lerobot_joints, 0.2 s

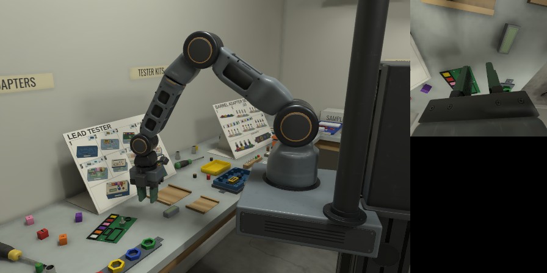R joints -3 47 104 -1 29 -87, 506 19 72, 0 -1 -100, -100 -1 0, 30. Torso joints 584. Base. Camera 60 832 540, 28 -92 -28, -96 -29 -1
{"j1.pos": -2.5, "j2.pos": 46.7, "j3.pos": 104.4, "j4.pos": -0.6, "j5.pos": 29.0, "j6.pos": -87.3, "grip.pos": 32, "t1.pos": 584.4, "forward.pos": 0.0, "left.pos": 0.0, "turn_left.pos": 0.0}

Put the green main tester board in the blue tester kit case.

{"j1.pos": -7.6, "j2.pos": 50.5, "j3.pos": 96.2, "j4.pos": -0.1, "j5.pos": 33.5, "j6.pos": -84.9, "grip.pos": 32, "t1.pos": 584.4, "forward.pos": 0.0, "left.pos": 0.0, "turn_left.pos": 0.0}
